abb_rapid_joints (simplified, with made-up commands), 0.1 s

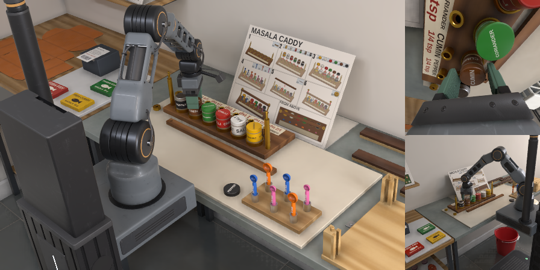R joints -26 35 98 0 46 80, 491 209 92, 1 0 -100, -81 -58 -1, 57. Torso joints 504. Base. Camera -668 -1101 1096, 56 62 -55, 70 -71 -9
MoveAbsJ [-25.8,34.8,98.5,-0.1,46.4,80.3], v10, fine, tool0;
g_MoveTo 56.6;
Set_torso [503.7];
Set_base [0.0,0.0,0.0];

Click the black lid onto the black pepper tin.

MoveAbsJ [-25.8,31.8,97.8,-0.1,50.0,80.3], v150, fine, tool0;
Set_base [-0.1,0.0,0.0];
